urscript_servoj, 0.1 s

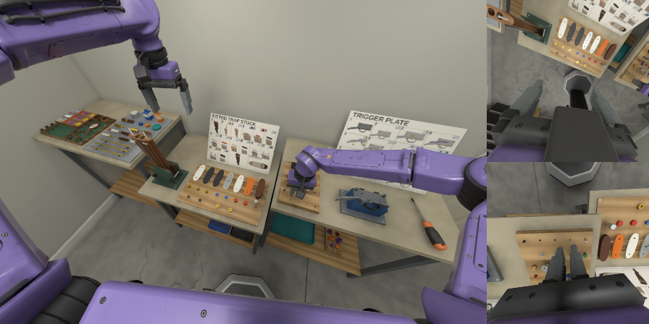R joints 110 38 50 104 81 71 -137, 484 -173 929, 0 0 -100, 7 100 0, 14. L joints 151 25 28 76 0 -106 52, 545 264 1256, 0 0 -100, 0 -100 0, 94. Torso joints 817. Base. Camera 127 8 1529, 64 6 -77, 9 -100 0
servoj([1.9258, 0.6595, 0.8684, 1.8211, 1.4106, 1.2392, -2.3997]) # right
rq_move(217) # right
servoj([2.6430, 0.4295, 0.4944, 1.3268, 0.0005, -1.8441, 0.9075]) # left
rq_move(0) # left
set_torso([0.817])
set_base([0.000, 0.000, 0.0000])

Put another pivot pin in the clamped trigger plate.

servoj([1.9061, 0.6430, 0.8732, 1.8147, 1.4053, 1.2193, -2.3949]) # right
set_base([0.000, 0.000, -0.0002])
